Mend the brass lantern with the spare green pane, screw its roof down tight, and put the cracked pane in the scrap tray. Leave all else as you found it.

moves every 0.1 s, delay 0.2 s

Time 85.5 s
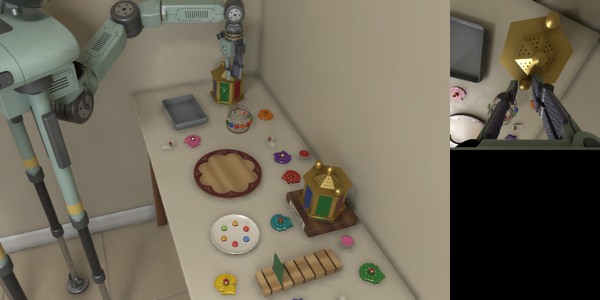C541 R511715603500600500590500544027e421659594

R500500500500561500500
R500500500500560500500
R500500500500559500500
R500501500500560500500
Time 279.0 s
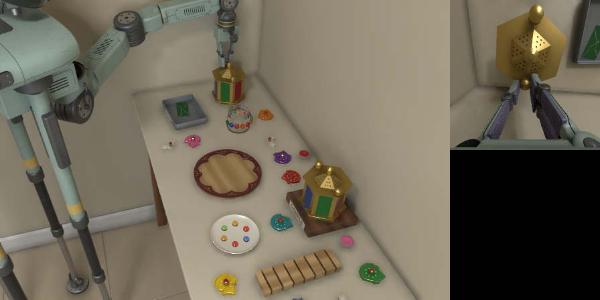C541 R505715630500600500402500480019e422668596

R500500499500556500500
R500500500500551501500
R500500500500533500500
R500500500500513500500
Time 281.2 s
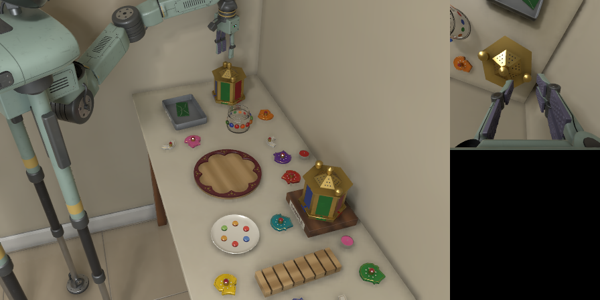C541 R505701624500599511433492574051e419659594

R504500465519504502500
R504500466518504502520
R504500468516504502500
R503500472515504502508
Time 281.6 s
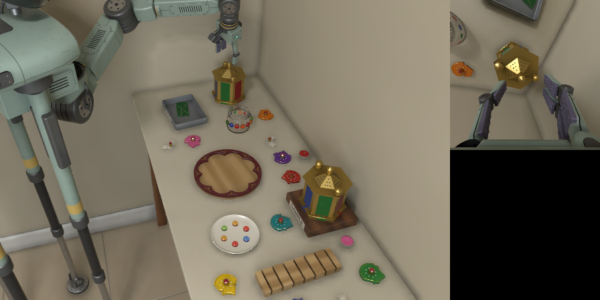C541 R507699609499592539438469572077e418651592

R502500480511502501500
R501499488506501501500e506499497
R501500495e504503500
Re501503501
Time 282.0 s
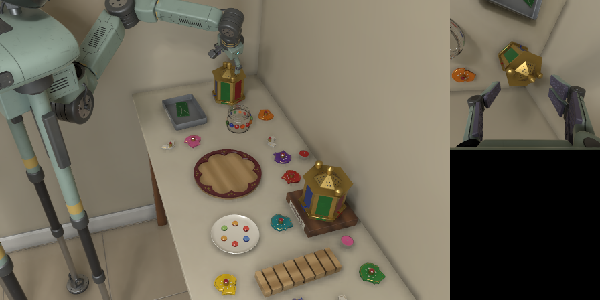C541 R508698598500582557441454567089e421648588

R500500500500500500500
hold
hold
hold
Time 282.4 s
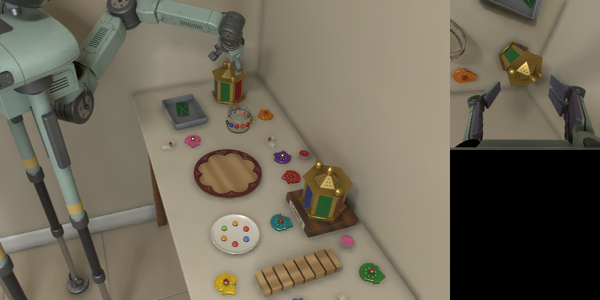C541 R508699597500582557442453567090e422648589

hold
hold
hold
hold
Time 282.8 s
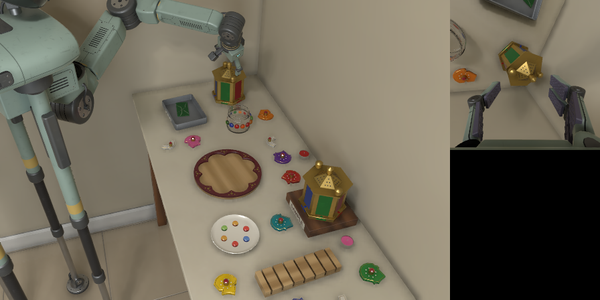C541 R508698597500582557442453567089e422648589

hold
hold
hold
hold
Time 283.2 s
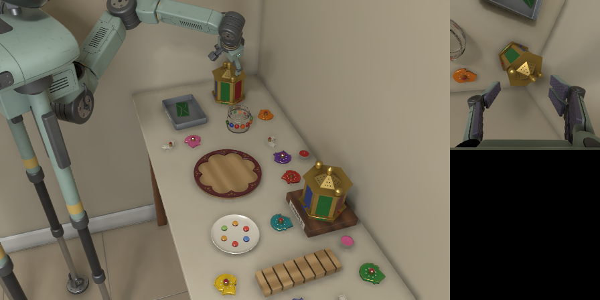C541 R508698597500582557442453567089e422648589

done
